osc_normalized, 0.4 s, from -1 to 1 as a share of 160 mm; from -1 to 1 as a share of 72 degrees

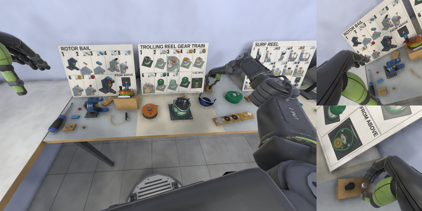R 611 -512 36, 0 0 -100, 87 49 0, 22, tips 15 28 124, 24 65 125, 6 66 125, -10 40 66, -21 39 60. L 416 260 329, 0 0 -100, -100 0 0, 96, tips 15 12 123, 21 -106 124, 4 -106 125, -13 -107 122, -28 -104 102. Base. Camera 98 -18 495, 64 -14 -76, -22 -98 0

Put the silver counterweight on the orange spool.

[-0.005, 0.001, -0.057, 0.000, 0.000, 0.000, 0.54, 0.000, 0.000, 0.000, 0.000, 0.000, 0.000, 0.000, 0.000, 0.000, 0.000, 0.000, 0.000, 0.000, 0.000, 0.000, -0.002, 0.003, 0.000, 0.000, 0.000, 0.000, -1.00, 0.000, 0.000, 0.000, 0.000, 0.000, 0.000, 0.000, 0.000, 0.000, 0.000, 0.000, 0.000, 0.000, 0.000, 0.000, 0.000, 0.000, 0.000]
